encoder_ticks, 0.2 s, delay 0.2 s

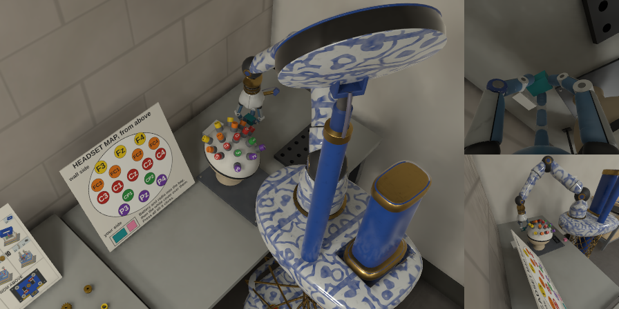R joints 40 52 36 101 -44 42 -107, 523 -112 844, 0 0 -100, -60 80 0, 27, tips 0 -22 146, 17 10 145, -20 11 146. Torso joints 576. Base. Camera -493 748 2331, 49 -37 -79, -61 -79 -1
2505,2645,2457,3194,1545,2522,831,27,0,-22,146,17,10,145,-20,11,146,576,0,0,2048

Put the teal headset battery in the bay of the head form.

2507,2633,2462,3211,1550,2523,835,12,0,-14,143,8,5,141,-9,4,141,576,0,0,2048
